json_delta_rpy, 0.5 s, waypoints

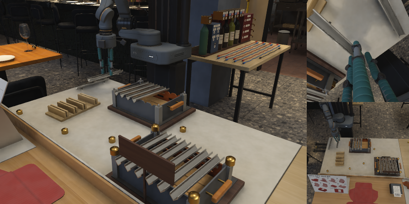R 377 -10 115, 2 -1 -100, 2 -100 1, 36. Base. Camera 1200 1071 544, -67 -61 -41, -67 74 0

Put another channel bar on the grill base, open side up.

{"arm": {"position": {"x": 6.8, "y": 193.3, "z": 46.2}, "rotation": {"roll": 0.7, "pitch": -1.2, "yaw": -0.3}, "grip": 0.22}, "base": {"forward": 0.0, "left": 0.1, "turn_left": 0.0}}
